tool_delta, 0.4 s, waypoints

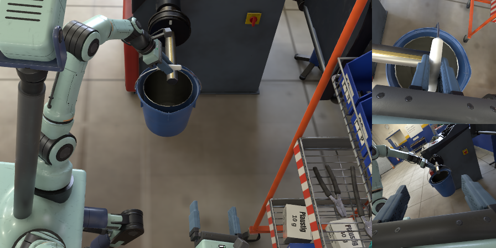R 147 1082 516, -5 7 100, 95 31 3, 94. L 30 1277 1162, 59 80 3, 4 1 -100, 20. Camera 2014, 6 81 58, 100 -7 0

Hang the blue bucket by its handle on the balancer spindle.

R500500500 L503430509498501501480
